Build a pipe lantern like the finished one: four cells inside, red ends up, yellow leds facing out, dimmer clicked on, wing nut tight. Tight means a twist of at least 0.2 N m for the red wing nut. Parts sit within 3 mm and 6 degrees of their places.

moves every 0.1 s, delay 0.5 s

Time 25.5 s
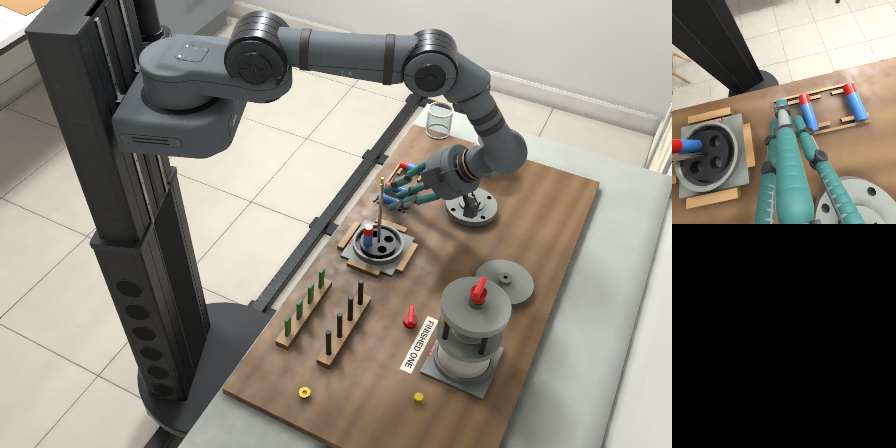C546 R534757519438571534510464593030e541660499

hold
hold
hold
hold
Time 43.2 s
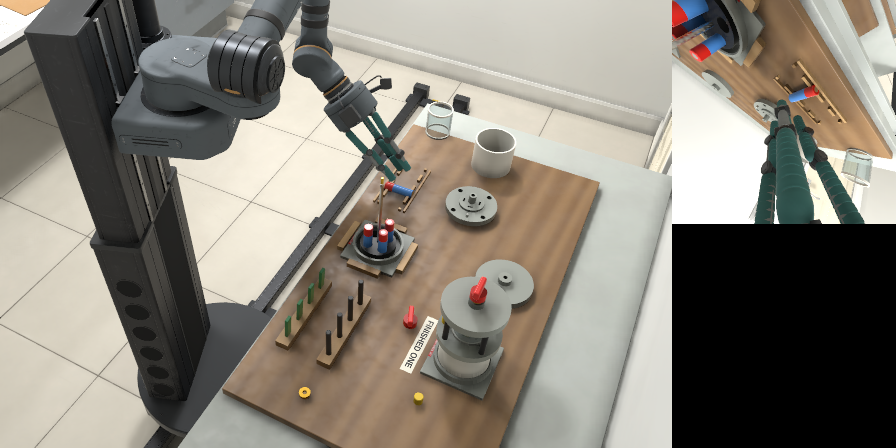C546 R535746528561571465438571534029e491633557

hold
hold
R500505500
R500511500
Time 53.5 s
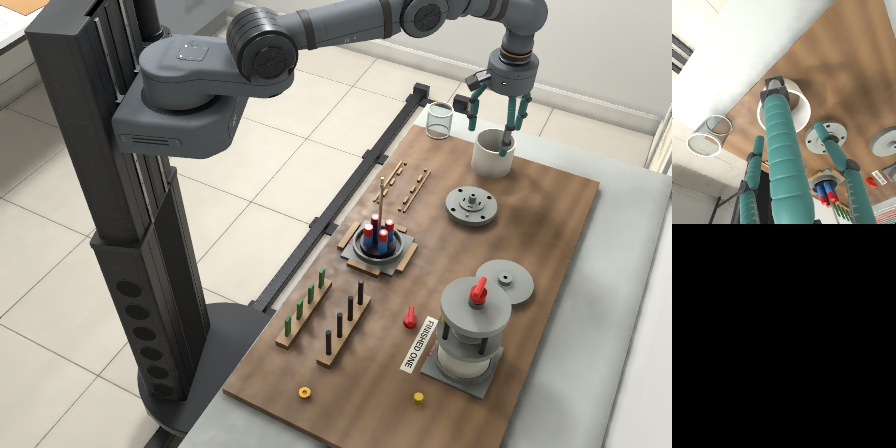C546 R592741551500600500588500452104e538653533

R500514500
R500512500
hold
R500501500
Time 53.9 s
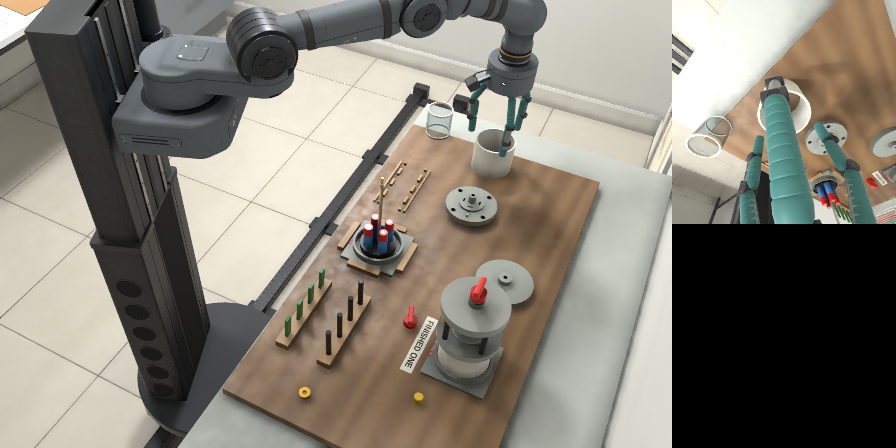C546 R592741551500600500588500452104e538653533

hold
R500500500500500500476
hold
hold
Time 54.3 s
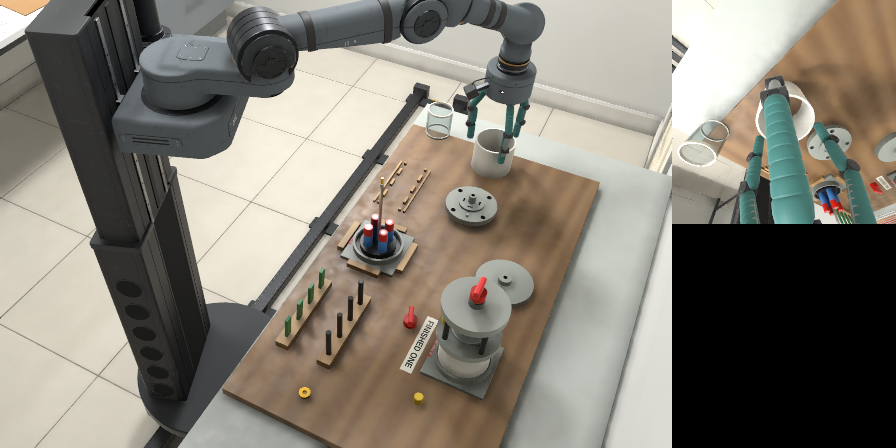C546 R592747551500600500588500452104e538656534

hold
hold
hold
hold
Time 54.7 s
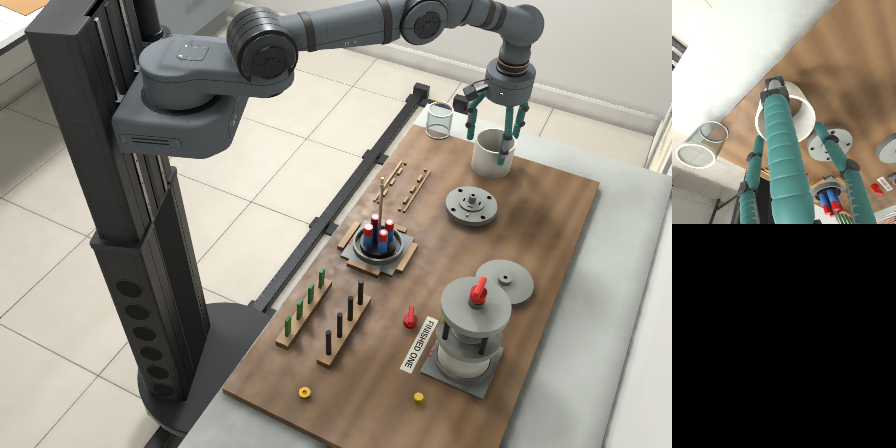C546 R592747551500600500588500452101e538656533

hold
hold
hold
R498491499
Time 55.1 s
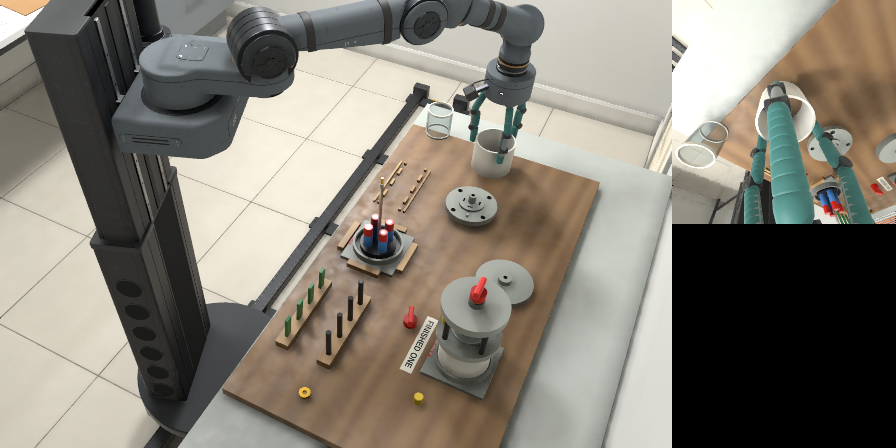C546 R592747551500600500588500452088e538656534

R496482497
R489475489e492477485
R481472481
R474469475
R469468471
R467469470
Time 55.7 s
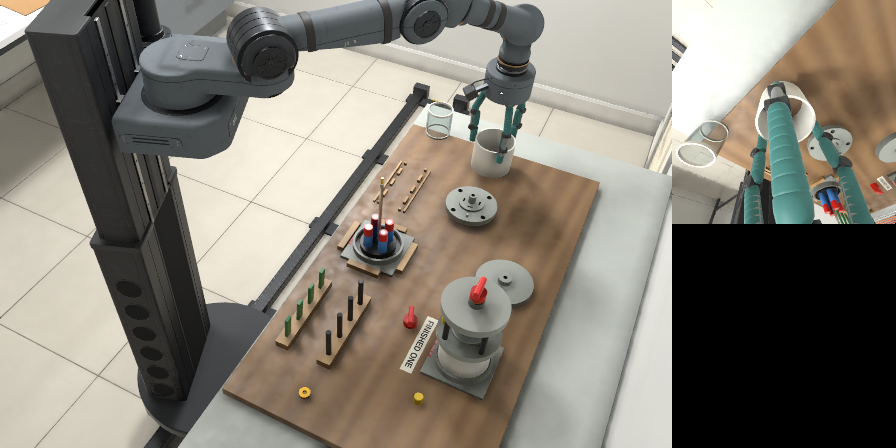C546 R592746551500600500588500452088e538655533

R467470469
R467471468
R466471468499499502500
R466472468
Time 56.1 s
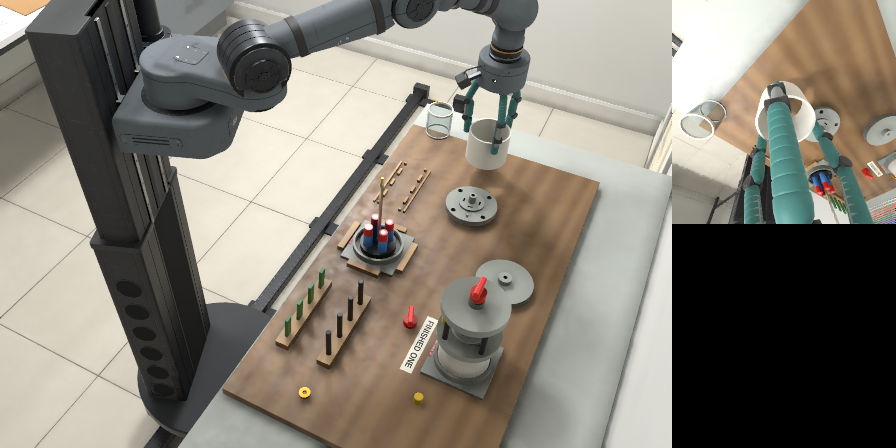C546 R585734544501600500588499452088e531641524

R466473468
R466473467500500501500
R465474466
R465475466
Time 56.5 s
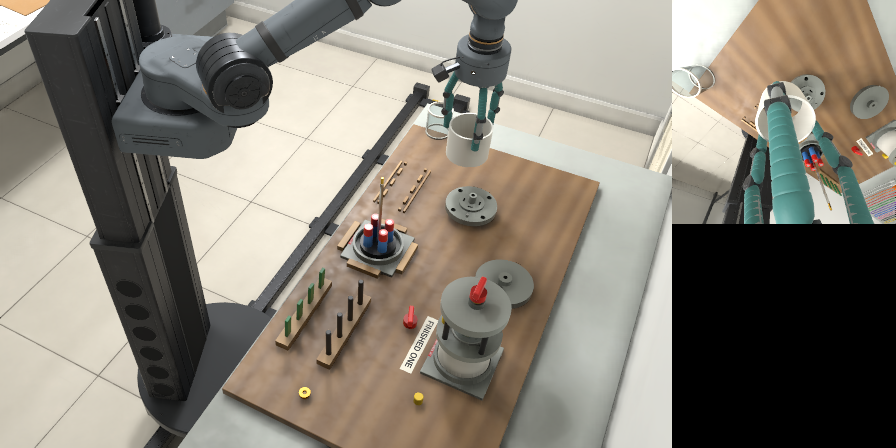C546 R570720530502600501587499452088e518624511

R465475467
R464477466
R464479466
R464483466
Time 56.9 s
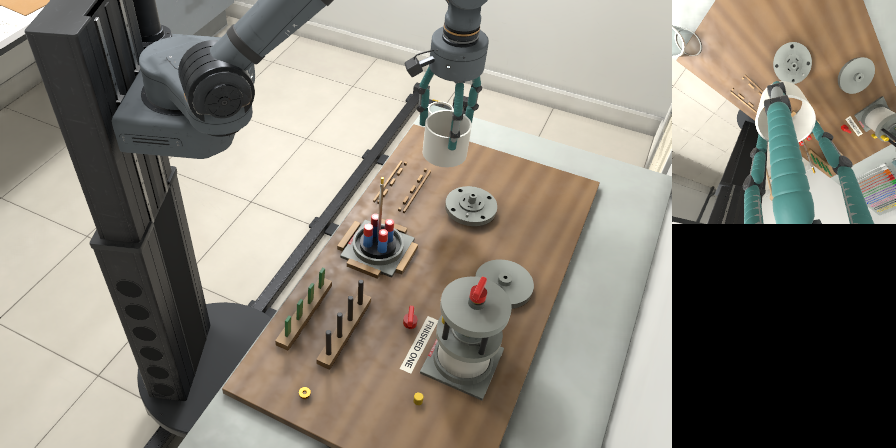C546 R555708517502600500588499453088e503610500

R466489467
R474500475
R483513484
R493528492e505510497
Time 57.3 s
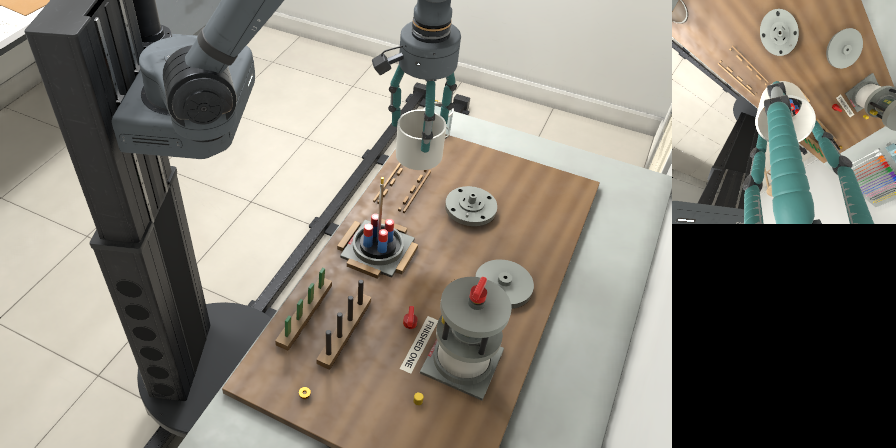C546 R539697502502600500588499453088e486600490

R499540497
R500547499
R500551500
R500551500
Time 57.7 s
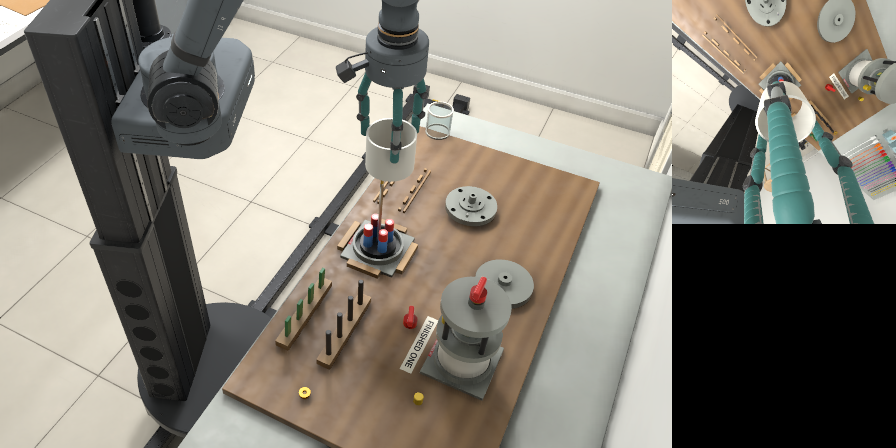C546 R525693489501600500588499452088e471594482

R500548500
R500540500
R501530500
R500520500
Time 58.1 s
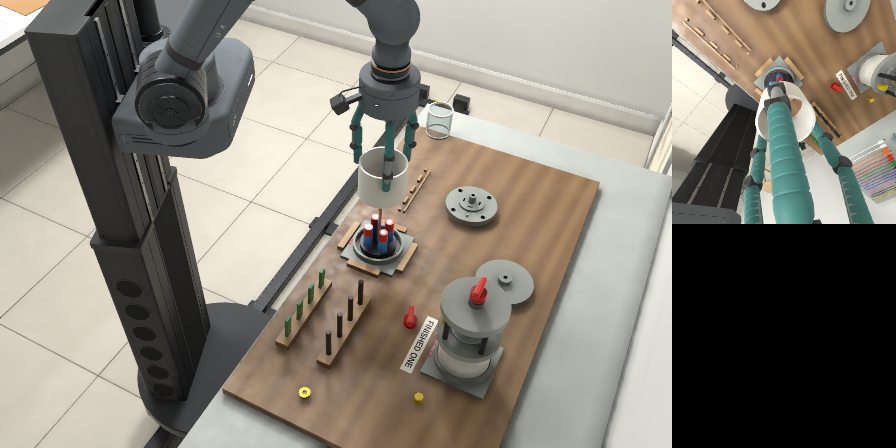C546 R523710487500600500588500453088e477600482

R500514500e502511501
R500511500
R499509500
R500505500
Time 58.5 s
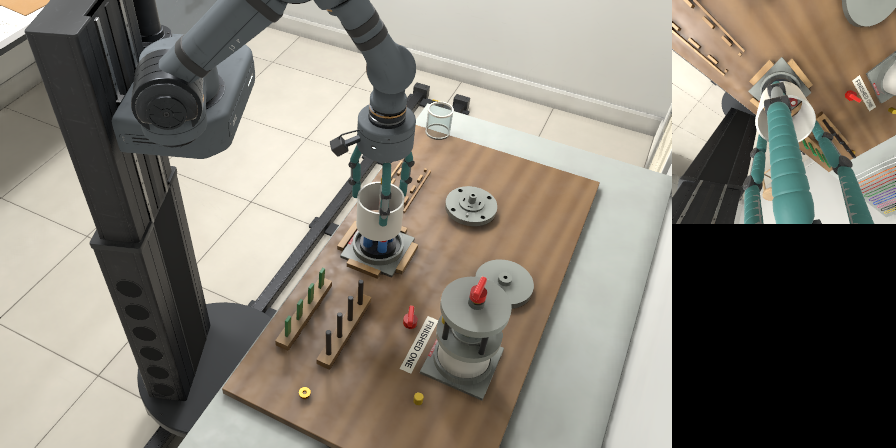C546 R523731487500600500588500453088e487610483

R500502500
hold
hold
hold
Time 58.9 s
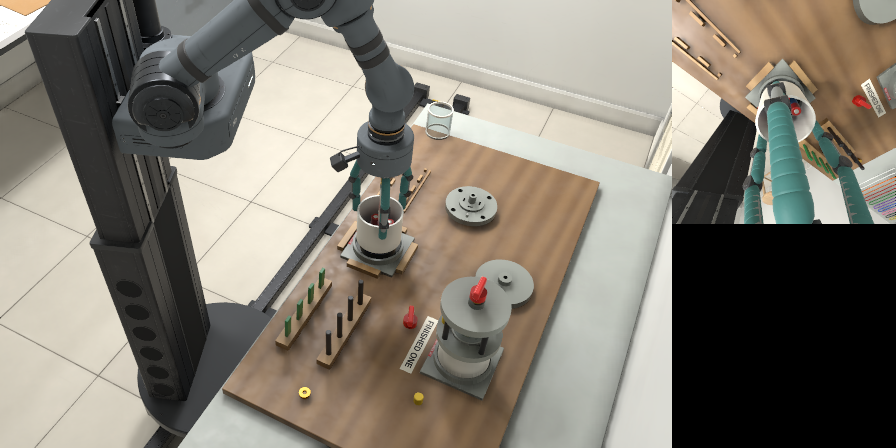C546 R523738487500600500588500452088e490616484

R500503500
R500506500
R500507500
R500507500
R500507500
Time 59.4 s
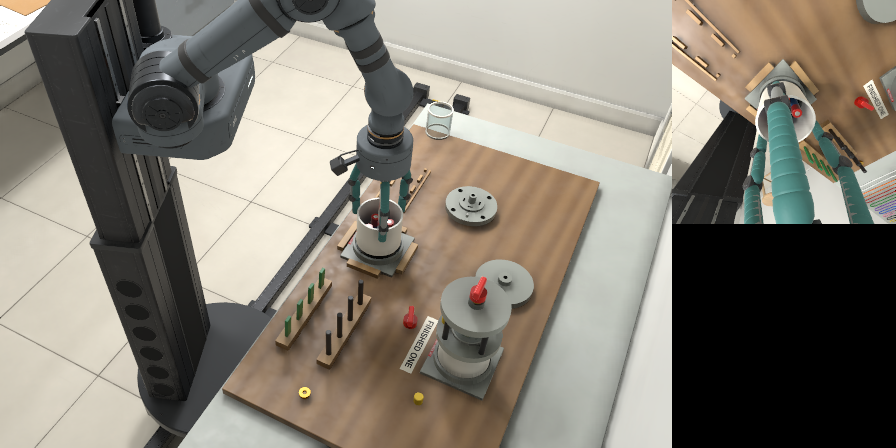C546 R523740487500600500588500452088e491616484

R500506500
R500504500
hold
hold
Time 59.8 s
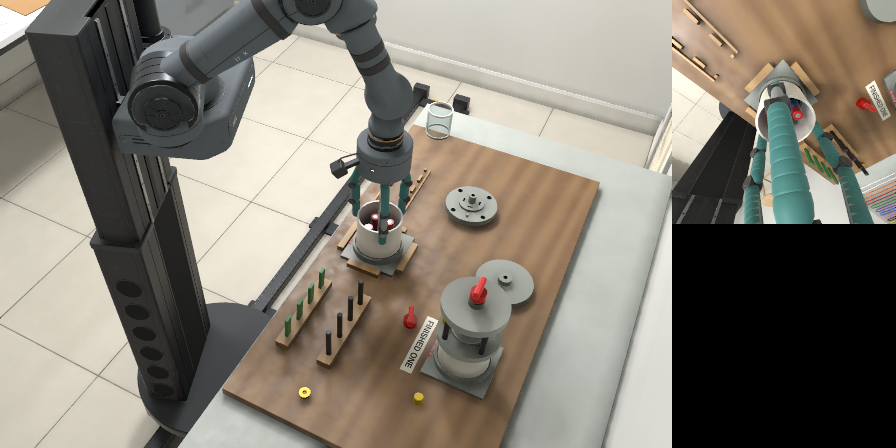C546 R523742487500600500588500453088e492618484

hold
R499500500500500500512
hold
hold
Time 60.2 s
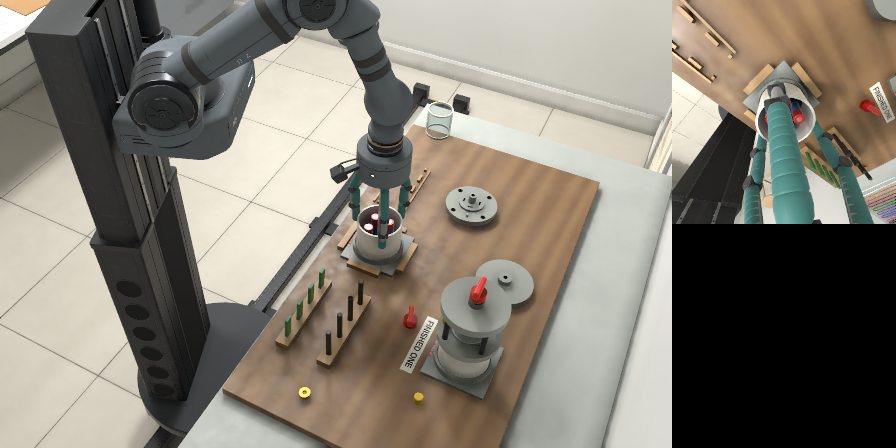C546 R523745487500600500588500452088e493620484

hold
hold
hold
hold
hold
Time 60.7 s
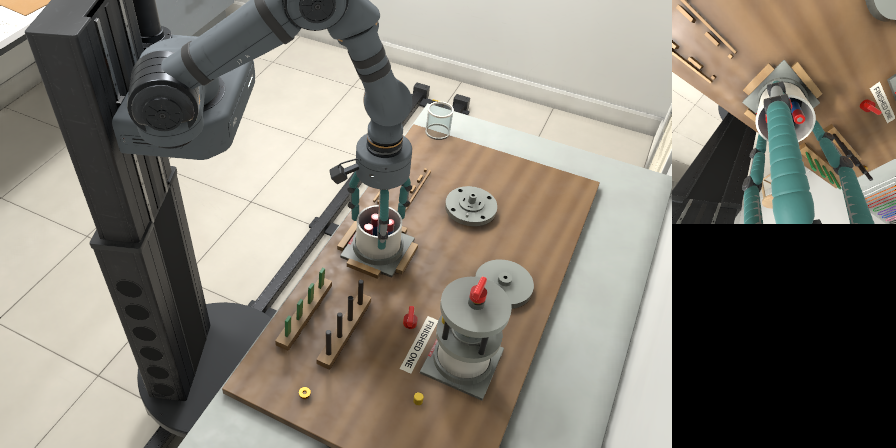C546 R523745487501600500588499452093e493620484

R500490500
R501480500
R506478503500499500500
R512482507500498501500
R525487513500494501500
R536492519500490500460
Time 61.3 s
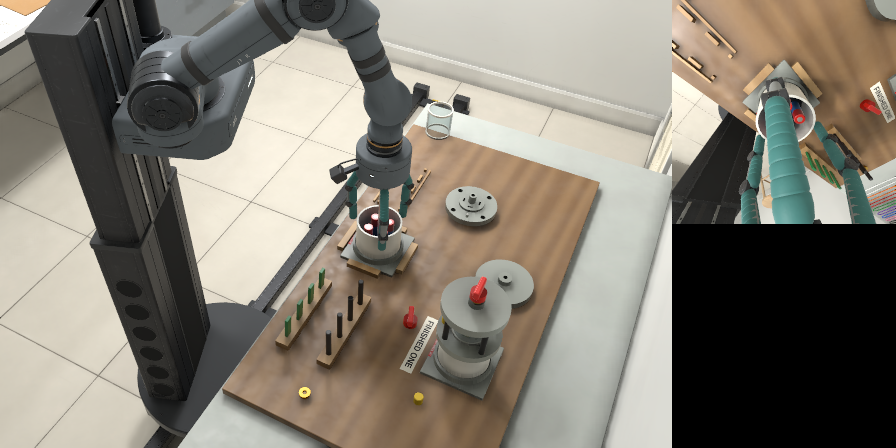C546 R523744487500600500588500452100e493620484

R542497523500488500460
R544499525500487500460
R544501525500486500460
R545504524500486499460
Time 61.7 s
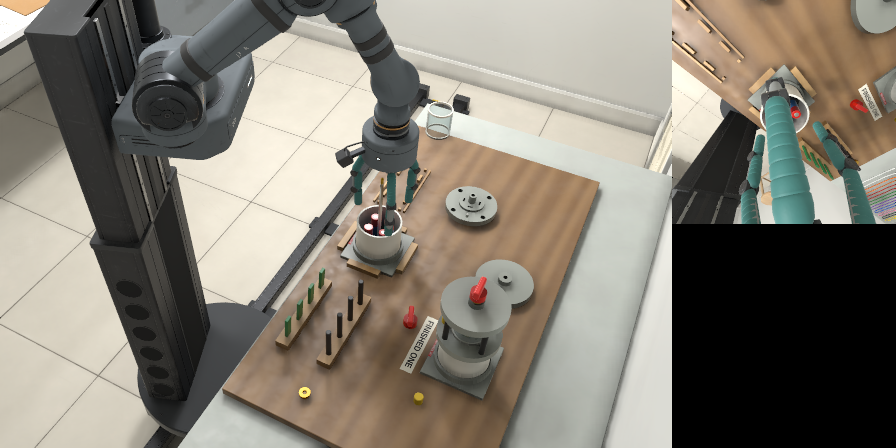C546 R527735489500600500589500455100e491614484

R545506524500486499460
R544507524500486499460e530525518
R541510523500487499466e526527517
R536514519500490499500
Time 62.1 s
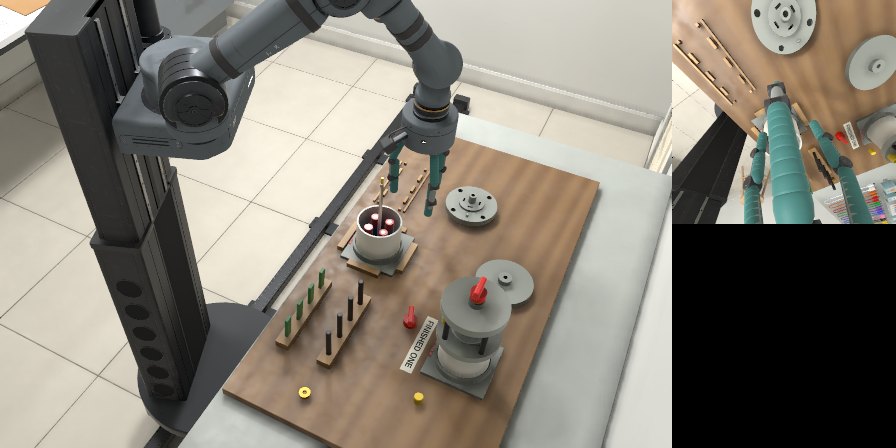C546 R545734499499600500596501473084e502618490

R525518513500494498500
R513520507
R505519502
R501516499500500499500
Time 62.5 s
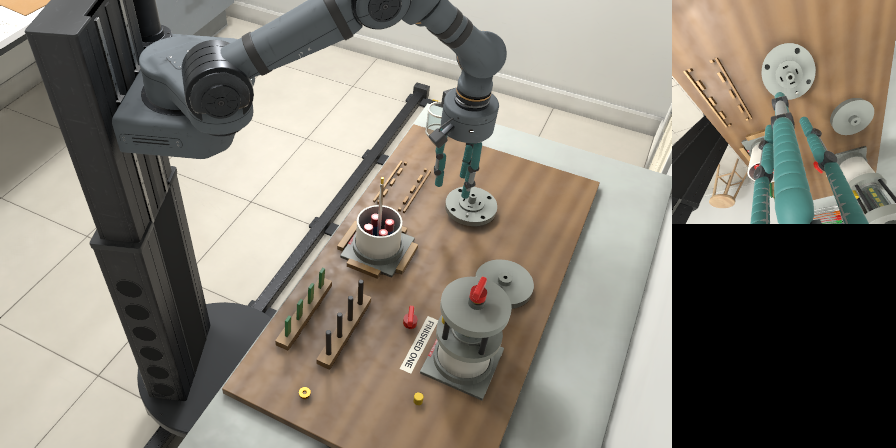C546 R565736509499600500600501494049e517628498

R500509499
R500503500
hold
hold
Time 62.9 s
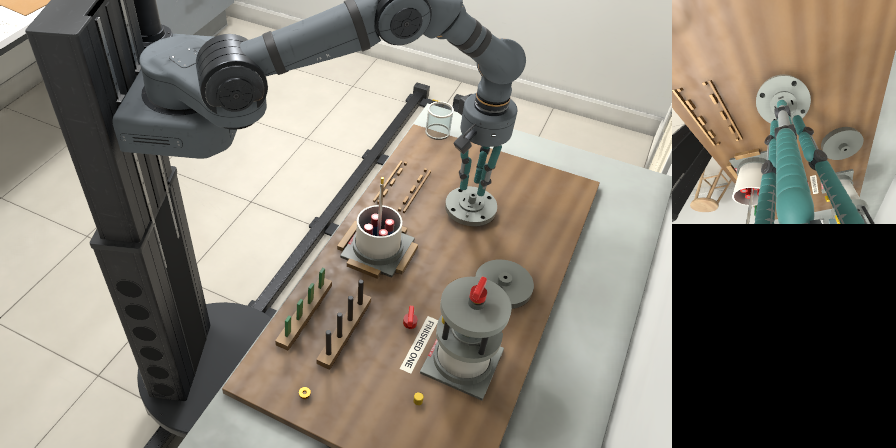C546 R574744514499600500600501502028e526638504

hold
hold
R500506500
R500511500
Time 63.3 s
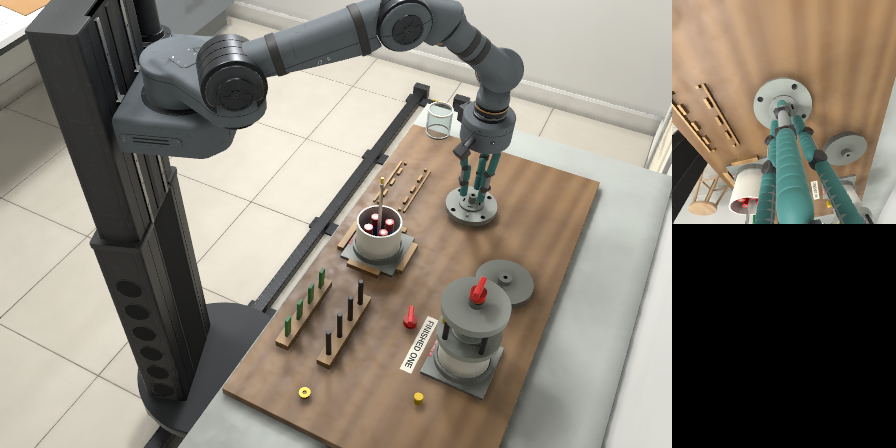C546 R575748514500600500600500502028e527641504

R500512500
R501510500
R500506500
hold
hold
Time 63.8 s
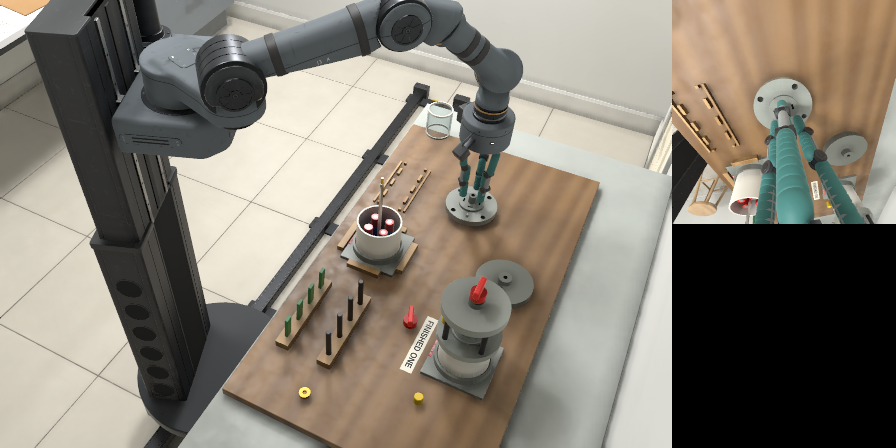C546 R574749514500600500600500502028e527642504

R500500500500500500480
hold
hold
hold
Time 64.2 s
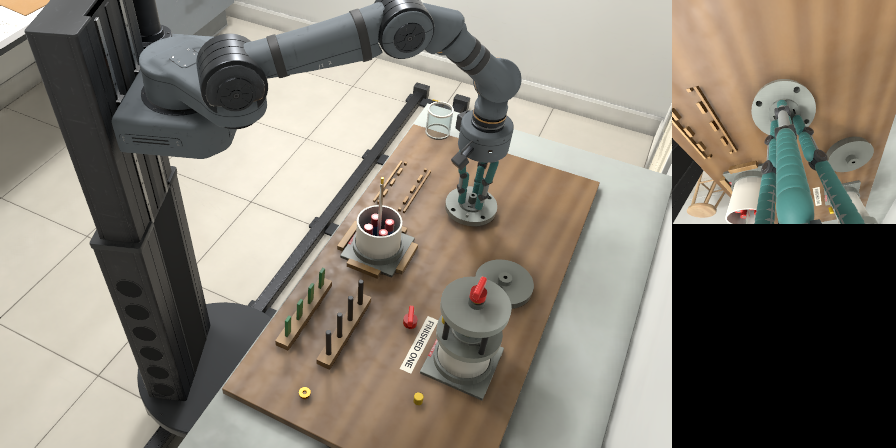C546 R575753514500600500600500502028e528645504

hold
hold
hold
hold
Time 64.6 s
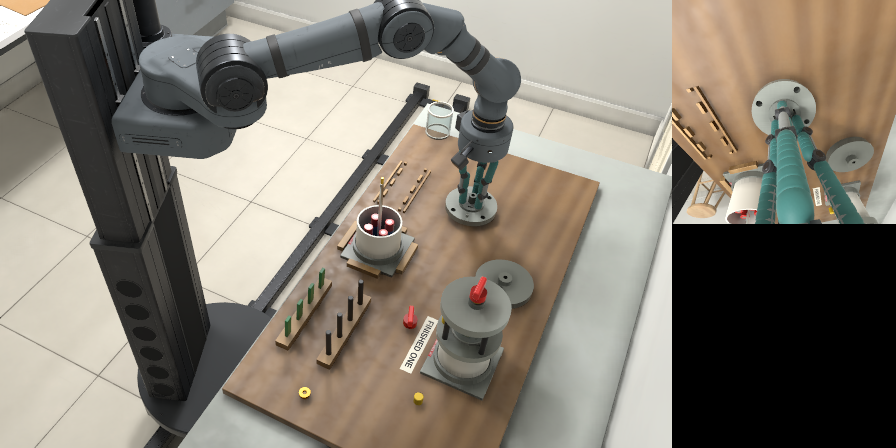C546 R574753514500600500600500502022e528645504

hold
hold
R499489500
R497479499499501500500
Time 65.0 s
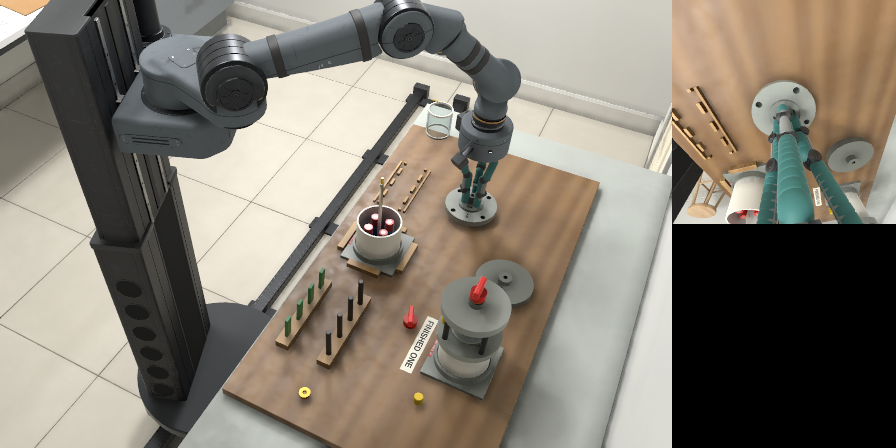C546 R575753514500600500600500502015e528645504

R492471496499506500500
R487466493500512500500
R483461490501521501500
R479459488500529501500
R476459487500533501500
R473459486500534501500e469468485
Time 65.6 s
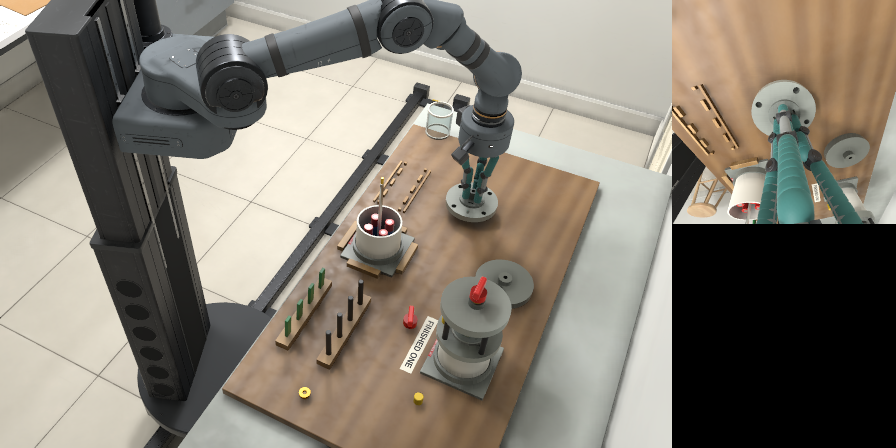C546 R574749514500600500600500502014e526641504

R471460484500534501500e467471484
R469461483500535501500
R468464483500535501500
R467466482500534501500
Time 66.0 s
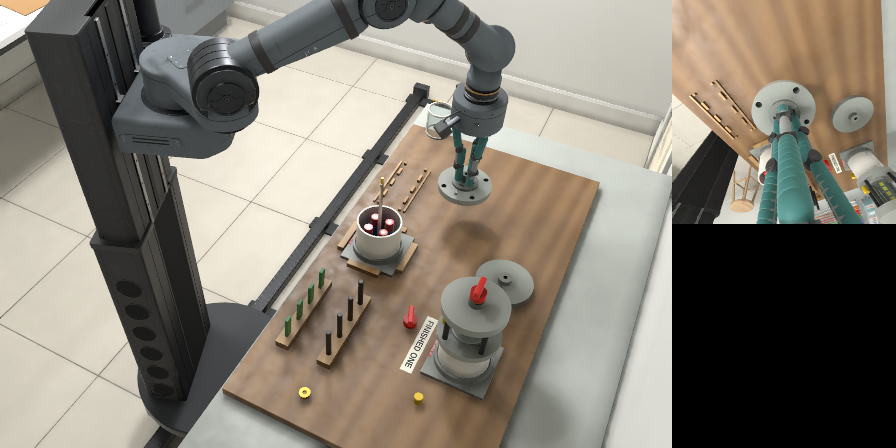C546 R567732510501600500596499471014e518627500

R464469481500535501500
R462472480500535501500
R461479479500532501500
R462486479500528501500
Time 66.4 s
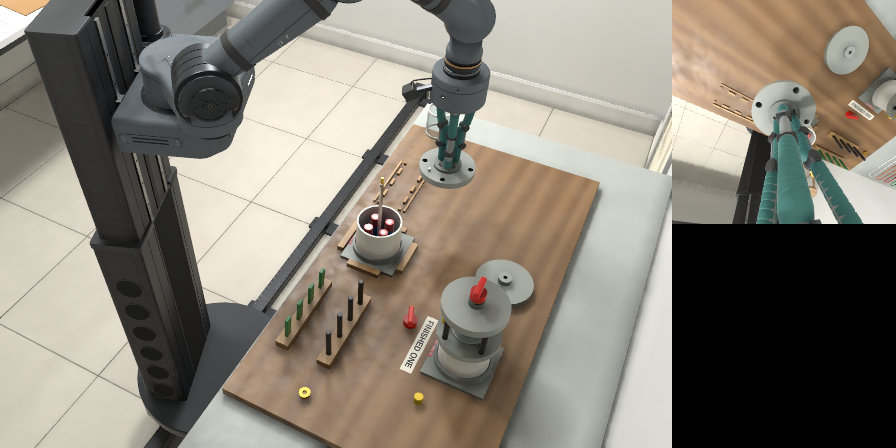C546 R554715503501600500569499427014e503613493

R467496482500519501500
R474505486500511501500
R485512492500505501500
R495514497
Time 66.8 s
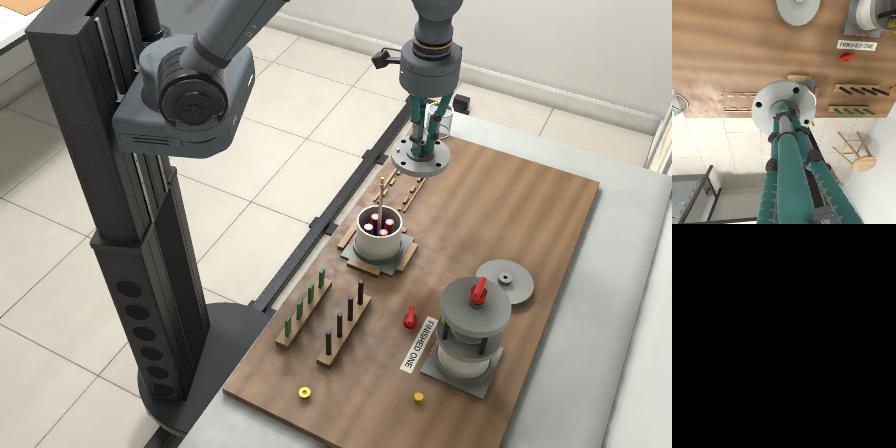C546 R539701495501600500522500403014e486601487

R499509499
hold
hold
hold
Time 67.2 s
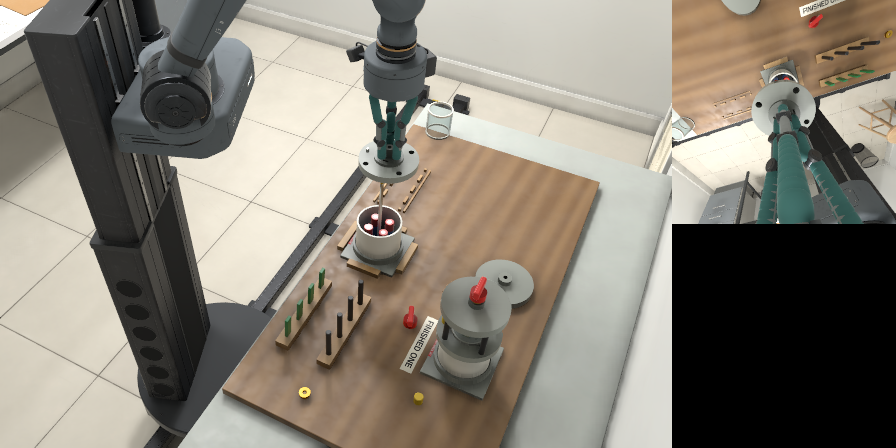C546 R524699487501600500492500400014e473596482

hold
hold
R500500500
hold
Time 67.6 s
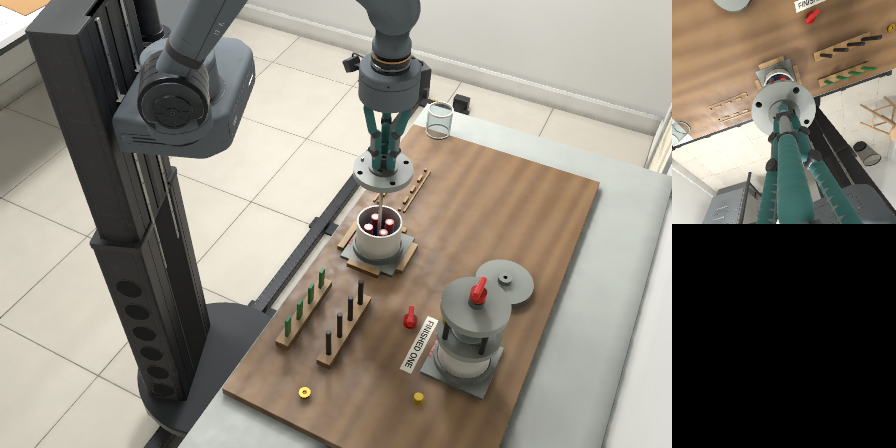C546 R523703487500600500491500400014e473597482

hold
R500500500500502500500
R501501500501502500500
R501504500501501500500
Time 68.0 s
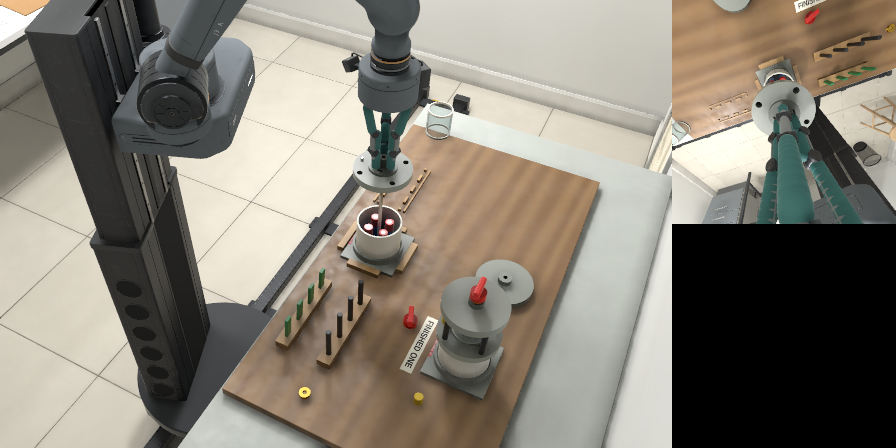C546 R523703487500600500491500400014e473597482

R500507500
R499509500
R499508500
R500504500
hold
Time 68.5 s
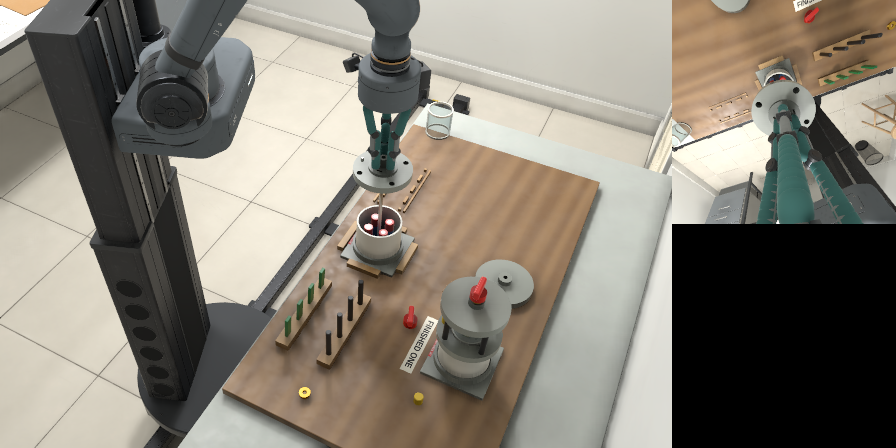C546 R523703487500600500489500401014e474597482

hold
hold
R500509500
R500518500
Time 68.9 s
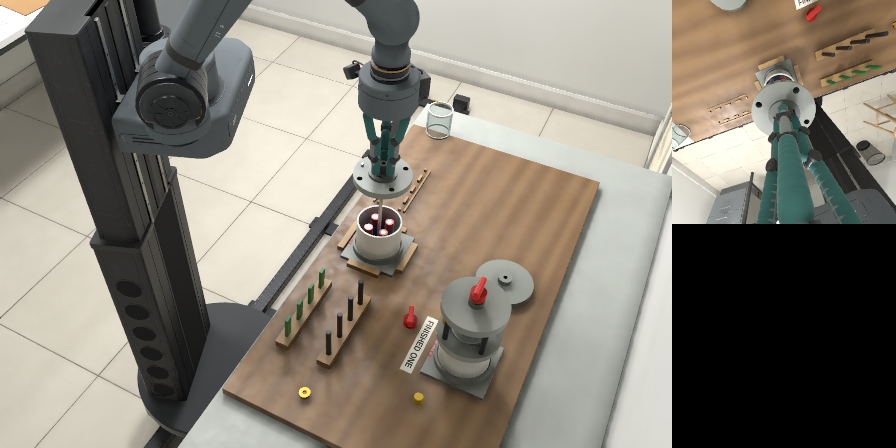C546 R523707486500600501489501401014e475598482

R500523500
R500525501
R499526500
R499526500
